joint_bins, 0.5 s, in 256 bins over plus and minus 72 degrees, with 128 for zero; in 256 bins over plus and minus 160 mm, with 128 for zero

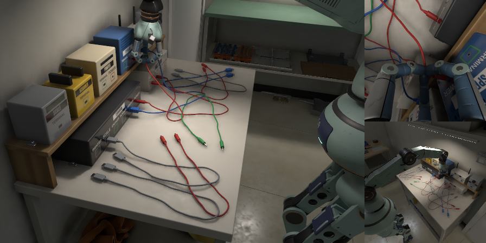R joints 6 57 48 1 63 -3, 696 -73 136, 11 0 -99, 99 -6 11, 0, tips 0 -7 134, 7 4 133, -7 1 132. Torso joints 307. Base. Camera 324 915 565, 19 -82 -54, -97 -25 4

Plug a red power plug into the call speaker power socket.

128 134 116 128 134 128 53 128 128 128 127 127 127 128 128 128 128 128 128 128
